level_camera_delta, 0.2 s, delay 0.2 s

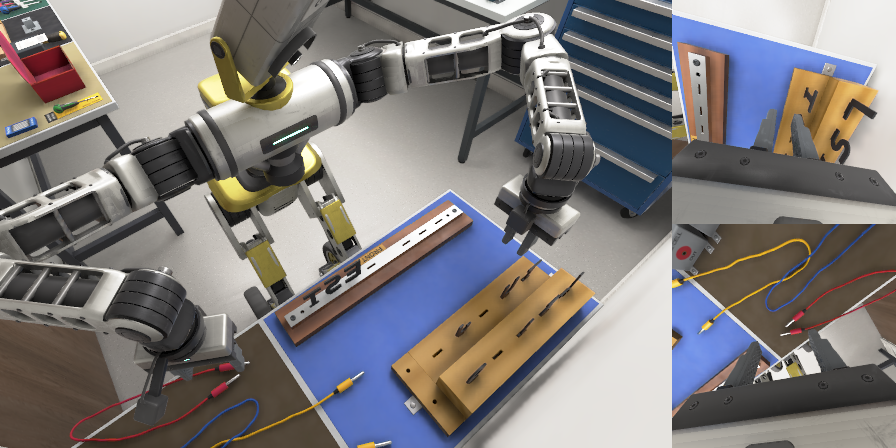R -223 561 173, 0 100 0, -99 0 -14, 66. L 284 591 390, 0 100 0, 59 1 -80, 22. Base. Camera 1439, -6 79 60, 100 7 0

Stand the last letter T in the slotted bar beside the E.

R500500500500500500500 L538518479500500499500 B500500500
